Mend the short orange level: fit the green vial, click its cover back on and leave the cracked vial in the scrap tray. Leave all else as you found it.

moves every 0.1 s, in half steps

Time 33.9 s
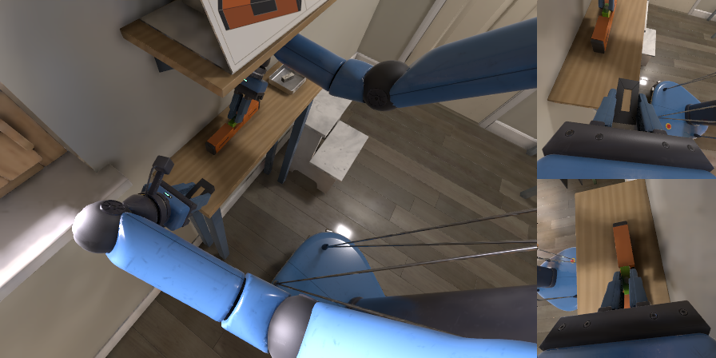C562 R491638369468582452417500555014e571581347 L475633308540572557582500443036e523600239

R499510498515500490500
R499508498508500494500
R498506501
hold
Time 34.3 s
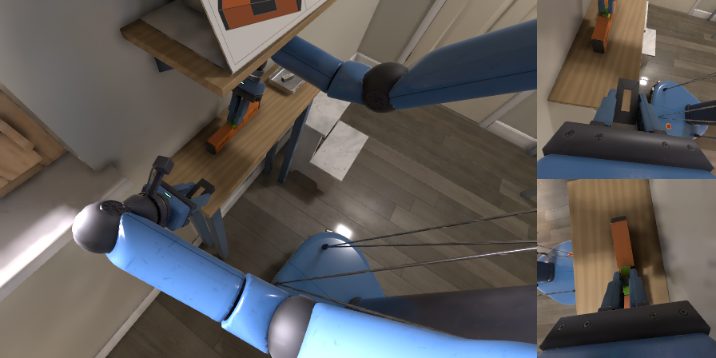C562 R491640369472586457417500555014e570581346 L475633307540572557582500443036e523600239

R496504502
R495506503
R495506503
R496502502
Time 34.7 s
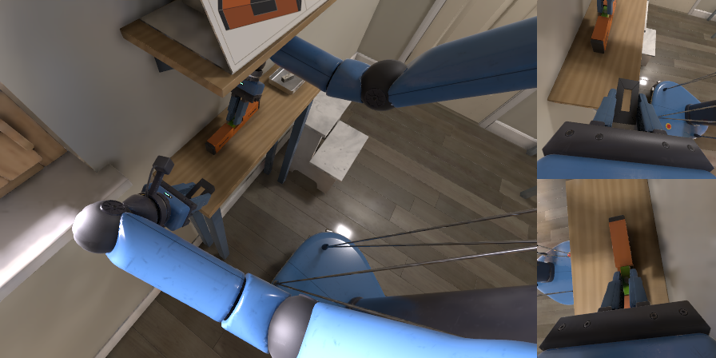C562 R490640369472586457417500555014e569580346 L475633307540572557582500443036e523600239

hold
hold
R500502500500500500517
hold
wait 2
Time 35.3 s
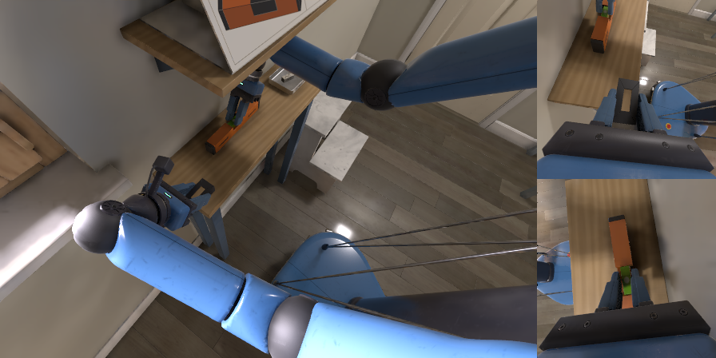C562 R490641370472586457417500555027e569580346 L475633307540572557582500443036e523600239

hold
R500498500
R500492500 L503498507
R500472500 L509498531
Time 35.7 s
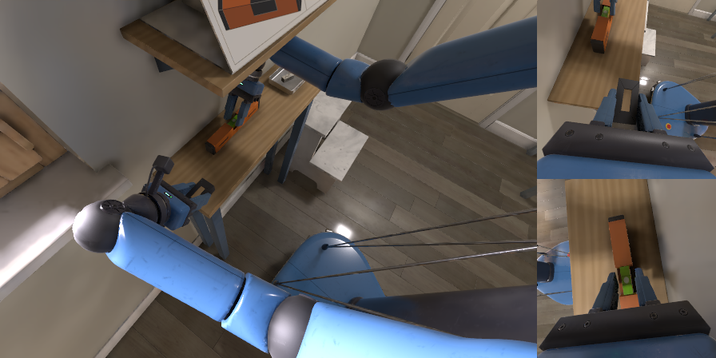C562 R490640370472586457417500555031e569580346 L475633308540572557582500443036e523600239

R510460502500504500540 L515498557
R537468513500514500540 L521500579
R566482521500524500540 L524500591500498500500
R587490529500532500540 L527496596
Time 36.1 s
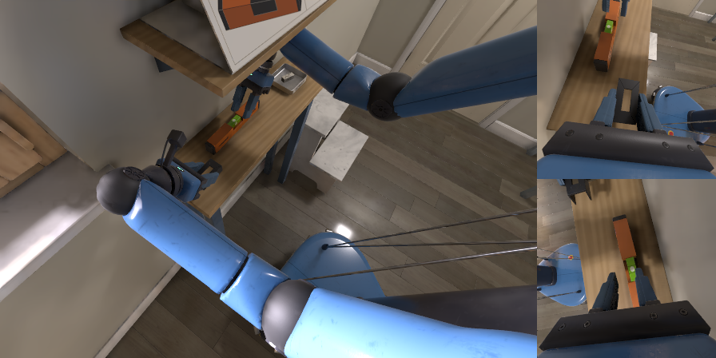C562 R497633372468586461423500563032e577586343 L479634324540572557582499443036e521598246

R596496533500534500540 L528496593
R594498532500534500540 L526498594501498502500
R585498528499532498533 L524498595
R569498524499526498500 L524498595500496500500
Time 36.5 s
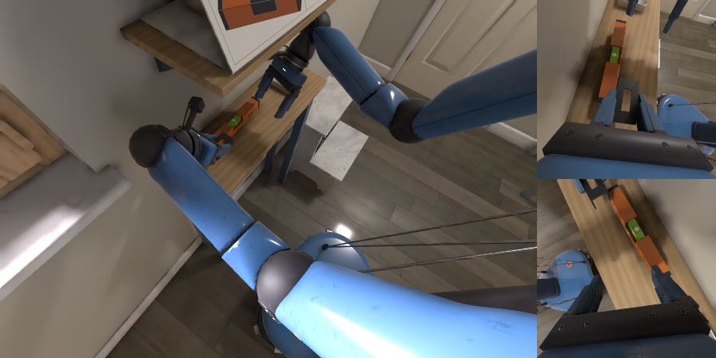C562 R517632379459586471441500581090e593596337 L485633346539572557582500443036e518594256

R553500519500520500500 L523498593
R535500512500514500500 L522498587
R521500507500508500500 L520498577
L515498559
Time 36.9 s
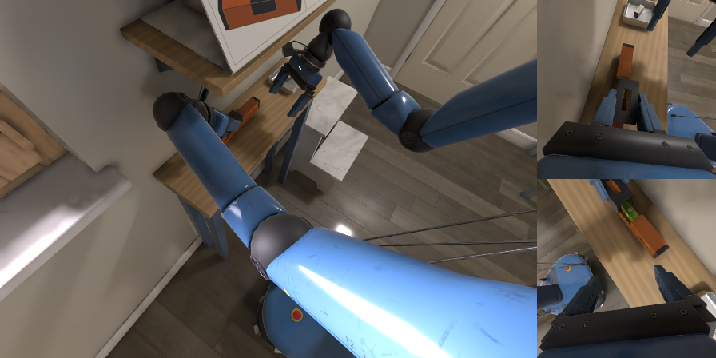C562 R526632382456586476451500587094e599598334 L490633365539572557583499445036e516587268

L511498541
L506502522
L503506510
L502506504
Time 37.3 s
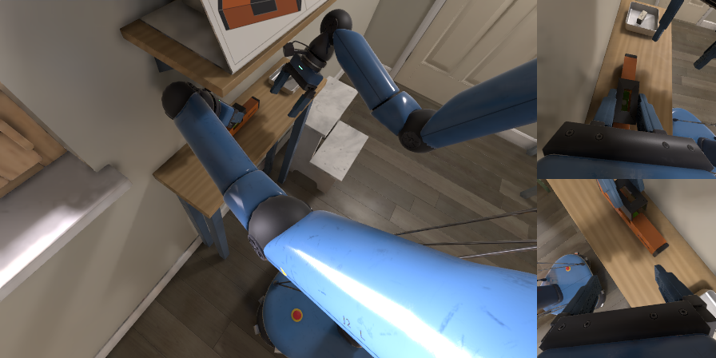C562 R526632382456586476451500587094e599598334 L491634371538572558583500445036e515585273

hold
L502500499
hold
hold
L499500498502498499500
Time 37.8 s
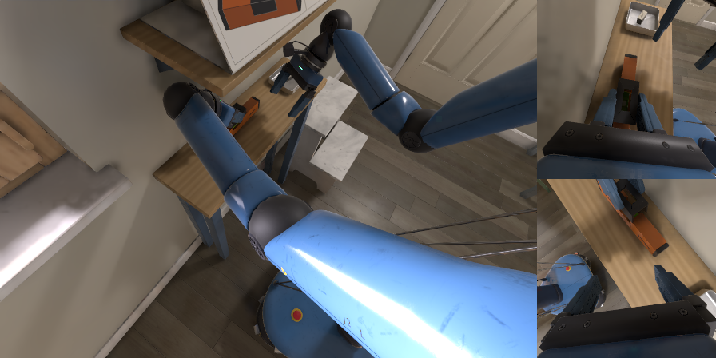C562 R526632382456586476451500587094e599598334 L492634371538572558583500445036e515585273

L499502498
L501510497
L500516500
L500514500
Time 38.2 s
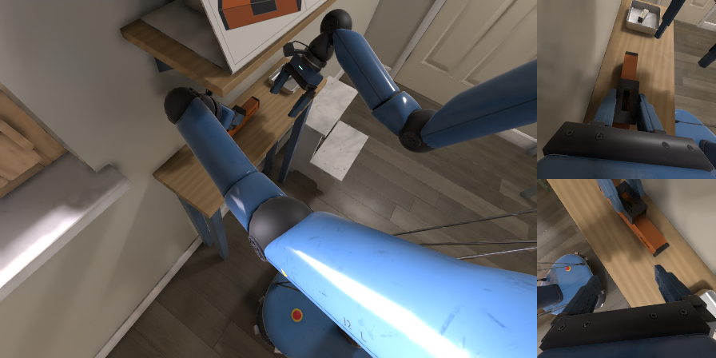C562 R526632382456586476451500587094e599598334 L491636371538572559584500446036e516585272

hold
L502508499500500500500
hold
hold
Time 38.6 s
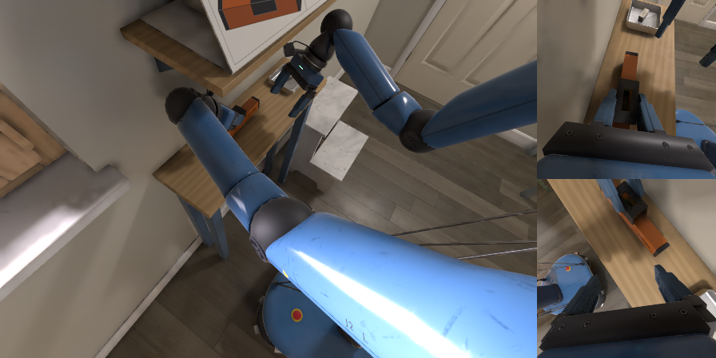C562 R526632382456586476451500587094e599598334 L492636371537572559584501446036e516585272

L500516500
L502526499
L504534498
L505540496
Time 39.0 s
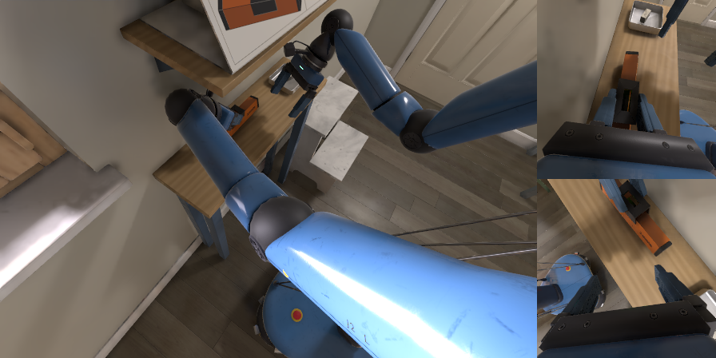C562 R526632382456586476451499587094e599598334 L490636372536571561584504446037e515584272

L508544494
L510550493
R497504504499500498500 L512554492
L512556492
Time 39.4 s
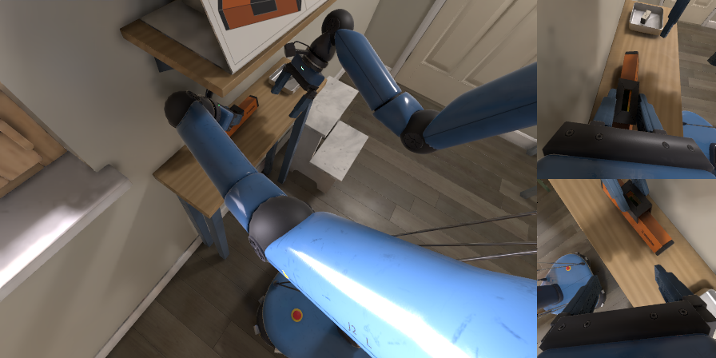C562 R527632381456586476451499587094e599598334 L490637372536570562584505446036e515584273

hold
R495504507
L515546490
L515536490
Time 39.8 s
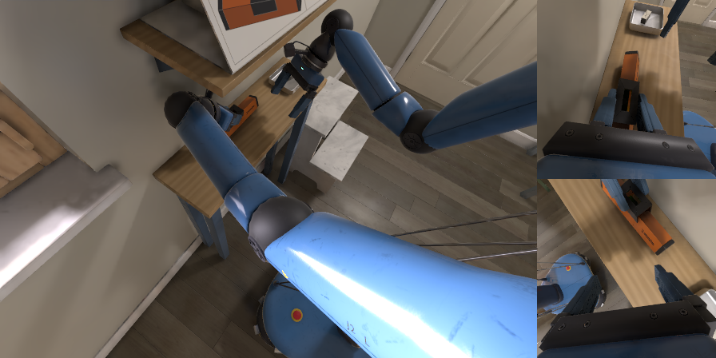C562 R527632382456587476451500587094e599598334 L490637372536570562584506445037e515584273

L515526490
L515516490
L514516491
hold
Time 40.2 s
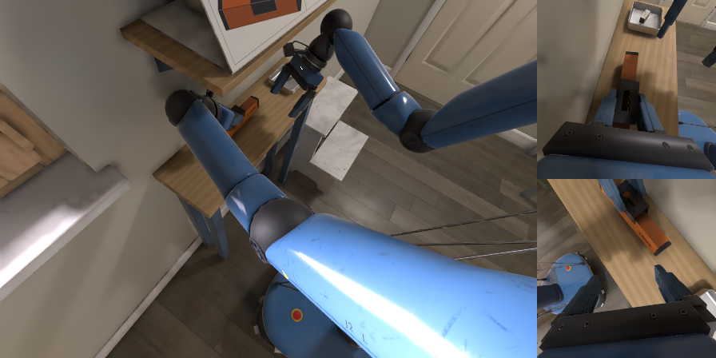C562 R526632382456587476451500587094e599598334 L491636371537571560584503446036e516585272

hold
hold
L503504496
L501490493
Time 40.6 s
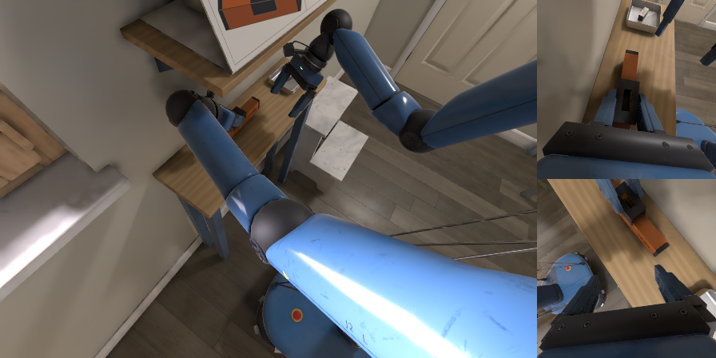C562 R526632382456587475451500587094e599598334 L492637371538571559584500446036e516585272

L496476497
L498478496
L502488499
L503498501
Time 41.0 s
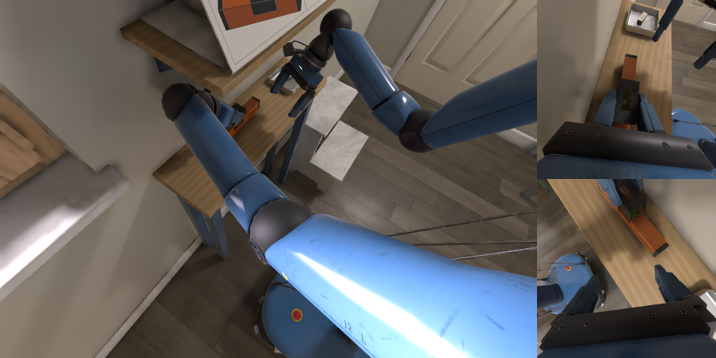C562 R526632382456587476451500587094e599598334 L491633370538572559584500446036e516586271

L502504504
hold
L501502502
L501502502
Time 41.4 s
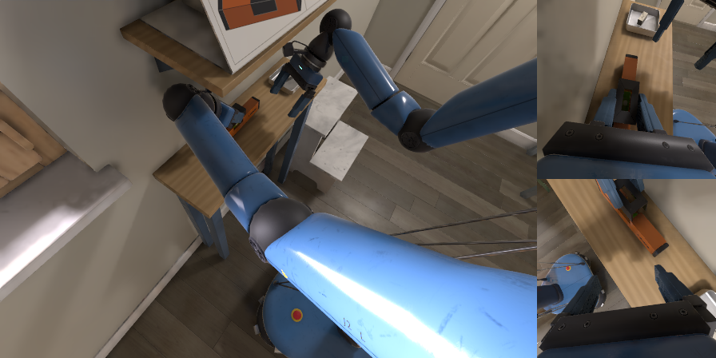C562 R526632382456587475451500587094e599598334 L491634371538572559584500446036e516585272

hold
hold
hold
L502502499
L502504499
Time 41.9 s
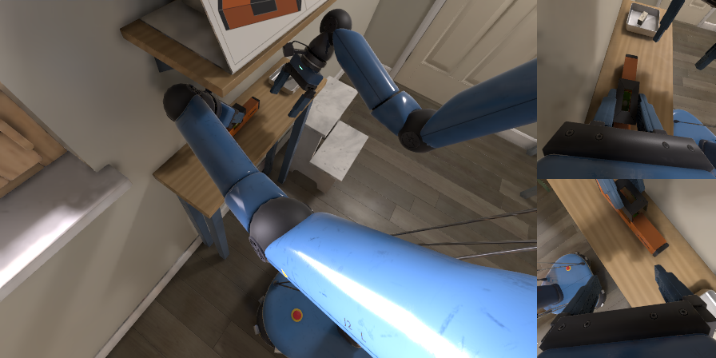C562 R526632382456587475451500587094e599598334 L492634371538572559584500446036e516585272

L502510499
L500516500
L500512500
hold
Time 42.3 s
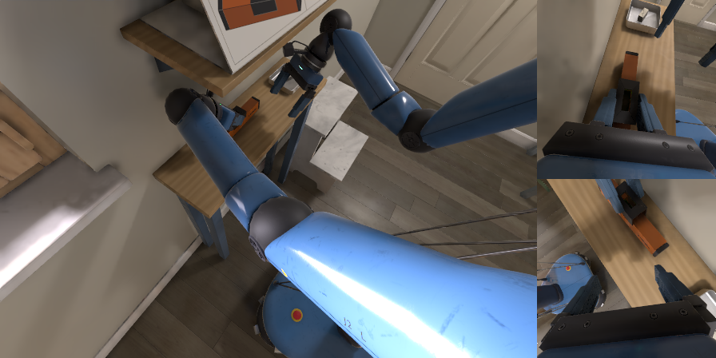C562 R526632382456587475451500587094e599598334 L492637371538571559584500445036e516585272

hold
L500500500
L500502500
L500510500
L500520500
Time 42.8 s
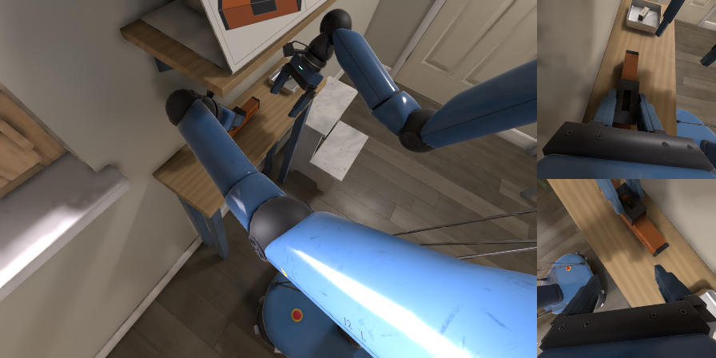C562 R526632382456587475451500587094e599598334 L492638371538572559584500446036e516585272

L500522500
L500518500
L499516498
L501522497499500503500
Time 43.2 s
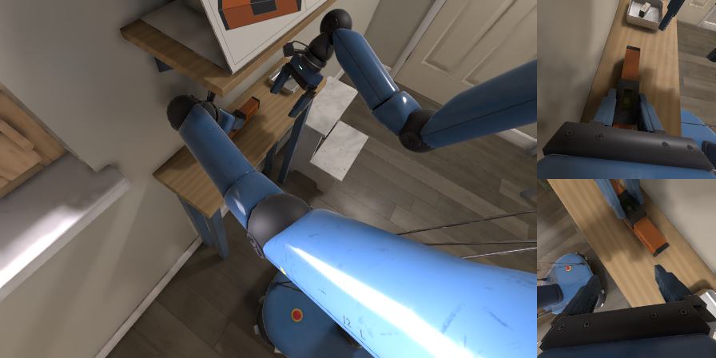C562 R526632382456587476451500587094e599598334 L492641371539571559584500445036e515584273

L499526498
L499528498
L501528497
L501526497
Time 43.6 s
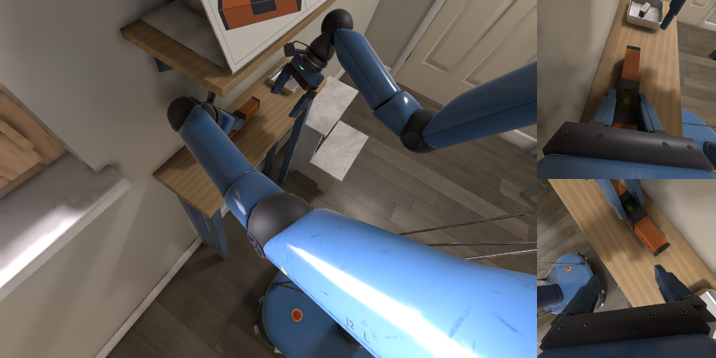C562 R527632382456587476451500587094e599598334 L492641371538571560584501445036e515583273

L501514497
L501502497
L501492497
L499482498
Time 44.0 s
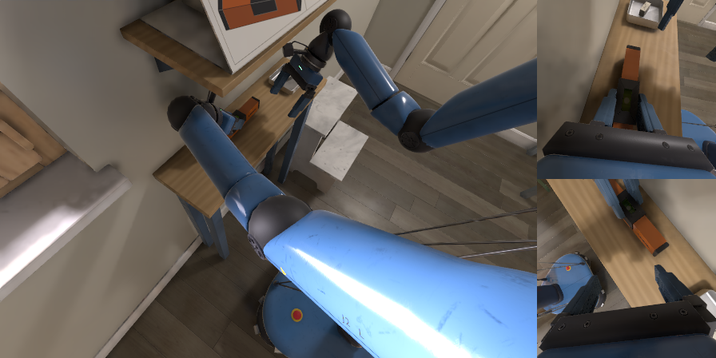C562 R526633382456587475451500587094e599598334 L492641371538571559584500445036e515585272

hold
L502490499
hold
hold
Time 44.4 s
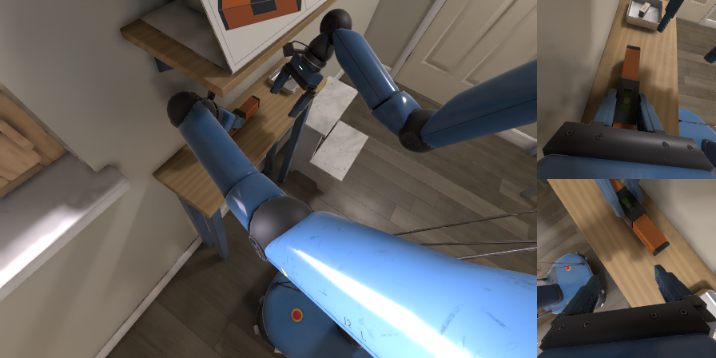C562 R526632382456587476451500587094e599598334 L492639371537572558584501445036e516585272

L500504500
L500508500500500500528
L500506500
hold
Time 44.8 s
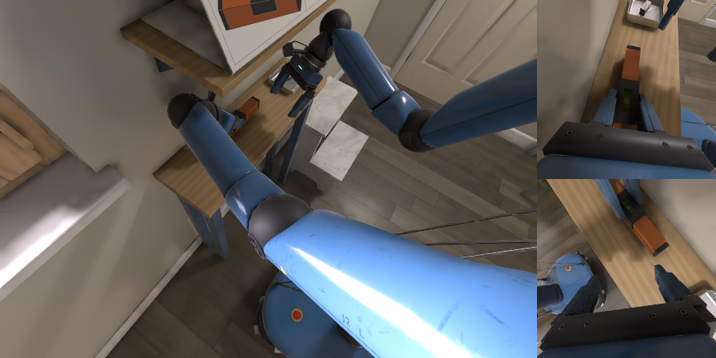C562 R526632382456587475451500587094e599598334 L492641371537572558584501445036e515584273

hold
hold
hold
hold
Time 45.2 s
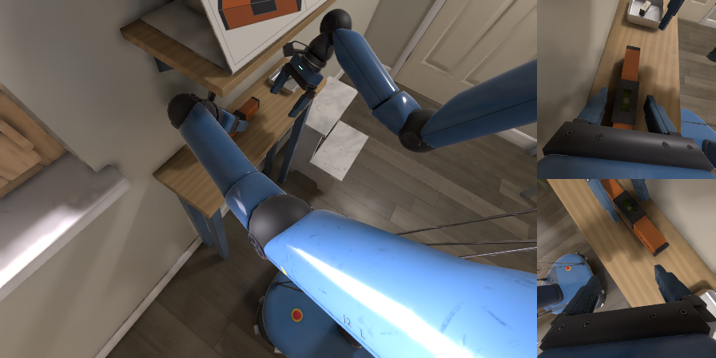C562 R526632382456587475451500587094e599598334 L492640371537572558584501445064e515584273

hold
L502496499
L502476499
L503456496500500500530
L511464481496492500500
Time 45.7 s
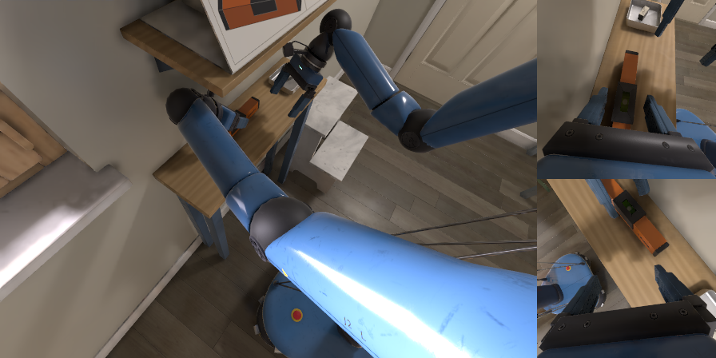C562 R526633382456587475451500587094e599598334 L492635371537572558584501445064e516585272

L522482463490482503500
L530494448487474504500
L532498442487470504500
L534500441487470504500
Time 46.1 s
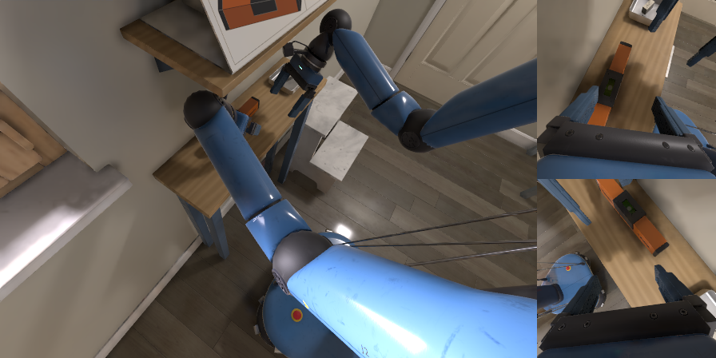C562 R526632382456587475451500587094e599598334 L498633360525578557592499462094e526595260

L535502443485472505500
L530502448487474504500
L526502452488478503500
L523502460490482503500
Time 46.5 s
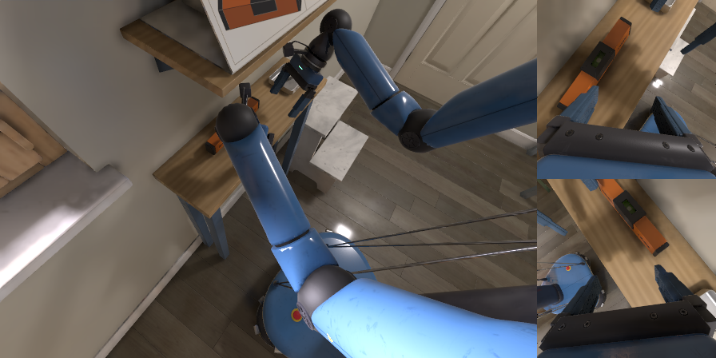C562 R526632382456587475451500587094e599598334 L504633350512584553598499479094e536600249

L516500470493486503500
L512500479495490503500
L507500488496494502500
hold
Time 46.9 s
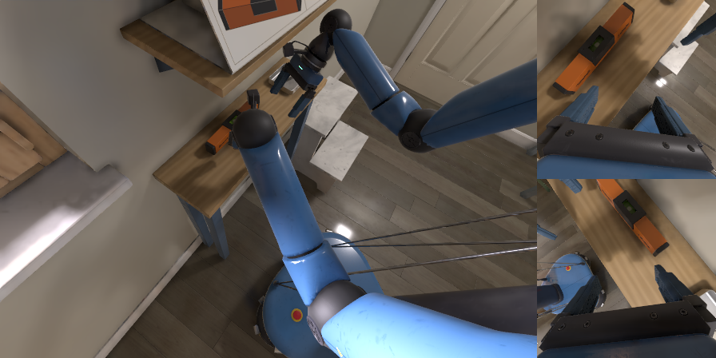C562 R526632382456587475451500587094e599598334 L507633343505587550599501490094e539602245

hold
hold
hold
hold
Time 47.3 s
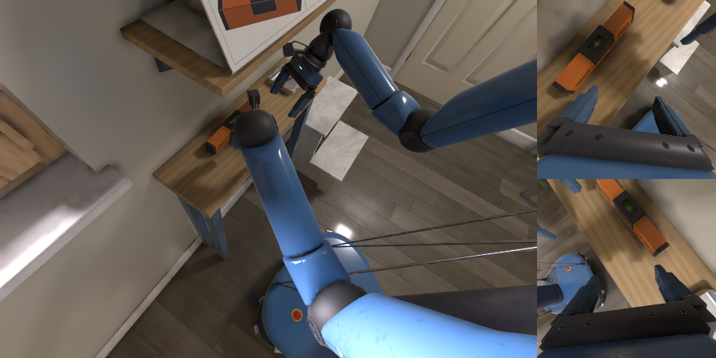C562 R526632382456587475451500587094e599598334 L507633343505587550599501489094e539602245

hold
hold
hold
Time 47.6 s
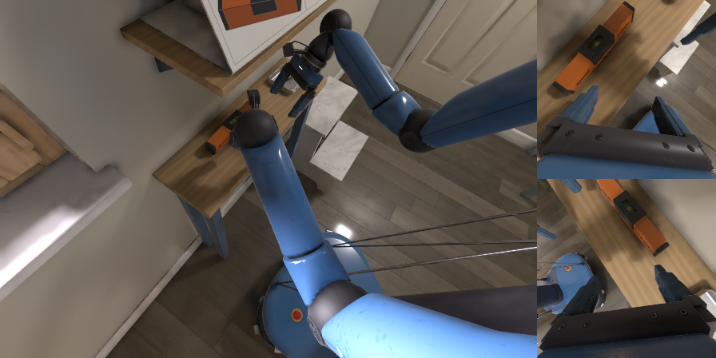C562 R526632382456587475451500587094e599598334 L507633343505587550599501489094e539602245

hold
hold
hold
hold
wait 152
done
